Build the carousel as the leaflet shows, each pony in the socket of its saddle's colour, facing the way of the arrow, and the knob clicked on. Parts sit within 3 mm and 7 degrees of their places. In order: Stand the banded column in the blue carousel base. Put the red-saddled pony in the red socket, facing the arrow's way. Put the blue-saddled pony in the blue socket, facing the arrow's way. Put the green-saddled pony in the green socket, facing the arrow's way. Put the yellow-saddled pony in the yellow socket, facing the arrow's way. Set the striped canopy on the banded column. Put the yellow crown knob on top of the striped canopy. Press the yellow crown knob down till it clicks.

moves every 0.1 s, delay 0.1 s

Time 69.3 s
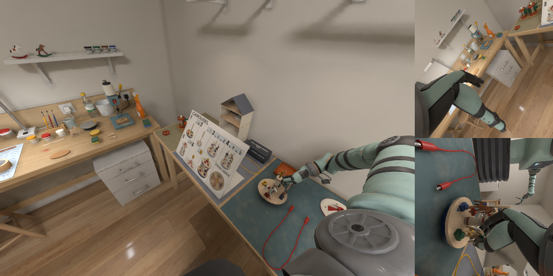C539 R593639349455578544420487441016t513526605i518553605m504554605e612551303 L364581278500600500540500409080t513510603i518411604m503410605e376528183

R499469499
R499468499
R500470499500500500500m499500500
R500475499m500499500
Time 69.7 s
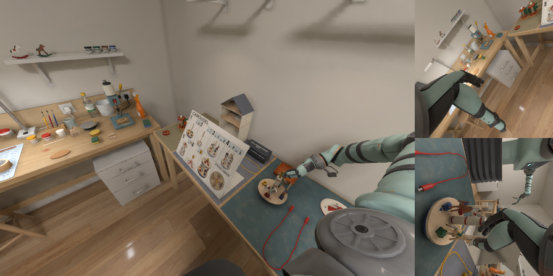C539 R593626349455578544420488441017t513526605i518554605m503556606e615542298 L364581279500600500540500409080t513510603i518411604m503410605e377528184

R500485499500500500500m500498500
hold
Rt500499500
hold
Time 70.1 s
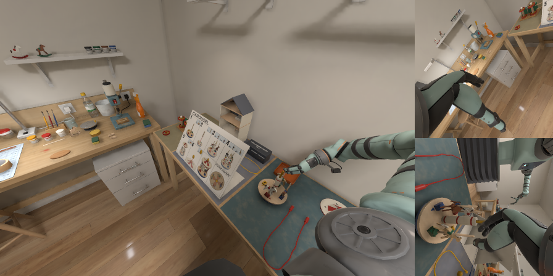C539 R593623349456578544420488441016t513526605i518554605m503554606e616540296 L364581279500600500540500409080t513510603i518411604m503410605e376528184

hold
B499500500
B493500500
R500498498 B481500501
B468500501
